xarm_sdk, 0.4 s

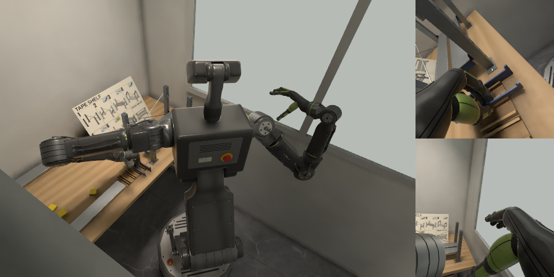R 118 -318 1246, 40 65 -64, 81 7 58, 96, tips 15 -12 123, 21 106 124, 4 106 125, -13 107 122, -28 104 102. L 230 326 817, 1 0 -100, -71 71 -1, 1, tips 15 -39 124, 24 -55 125, 6 -55 125, -10 -40 66, -21 -39 60. Base. Camera -661 221 1863, 69 -22 -69, -23 -97 8
right.set_servo_cartesian([118.4, -317.9, 1246.3, 138.2, -30.1, 118.8])
right.set_gripper_position(850)
right.move_thumb(14.9, -12.1, 123.0)
right.move_index(21.1, 105.7, 124.2)
right.move_middle(4.0, 106.3, 125.3)
right.move_ring(-12.5, 106.7, 121.6)
right.move_little(-28.2, 104.4, 102.2)
left.set_servo_cartesian([230.0, 326.4, 817.2, -179.7, 0.3, -135.1])
left.set_gripper_position(5)
left.move_thumb(14.9, -39.1, 124.3)
left.move_index(24.0, -54.6, 125.1)
left.move_middle(6.5, -54.5, 125.4)
left.move_ring(-9.9, -40.1, 66.0)
left.move_little(-21.4, -39.1, 59.5)
base.move(0.0, 0.0, 0.0)

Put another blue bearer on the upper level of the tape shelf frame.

right.set_servo_cartesian([117.7, -318.0, 1246.4, 138.1, -30.2, 118.8])
right.move_thumb(14.9, -12.0, 123.1)
right.move_index(21.1, 105.6, 124.2)
left.set_servo_cartesian([230.9, 327.3, 854.2, -179.7, 0.4, -135.1])
left.set_gripper_position(0)
left.move_thumb(16.9, -53.1, 119.3)
left.move_index(22.0, -48.3, 122.5)
left.move_middle(5.5, -47.1, 122.0)
left.move_ring(-9.9, -40.0, 60.8)
left.move_little(-19.9, -39.1, 54.3)
